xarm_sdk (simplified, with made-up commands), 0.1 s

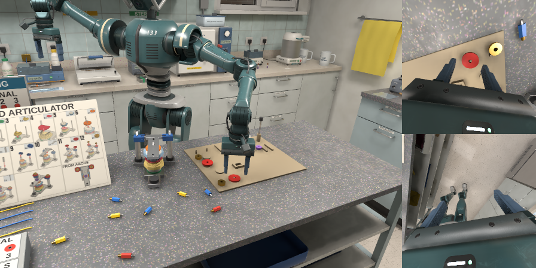R 375 -300 341, 0 0 -100, 0 -100 0, 110. L 434 589 45, -1 1 -100, 32 -95 -1, 59. Base. Camera 1299 813 600, -83 -35 -43, -40 92 3
right.set_servo_cartesian([375.1, -300.4, 341.4, -179.9, 0.0, 0.0])
right.set_gripper_position(850)
left.set_servo_cartesian([433.9, 589.4, 45.1, -179.3, 0.5, 18.6])
left.set_gripper_position(458)
base.move(0.0, 0.0, 0.0)

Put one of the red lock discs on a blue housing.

left.set_servo_cartesian([435.0, 588.7, 41.7, -179.3, 0.5, 18.6])
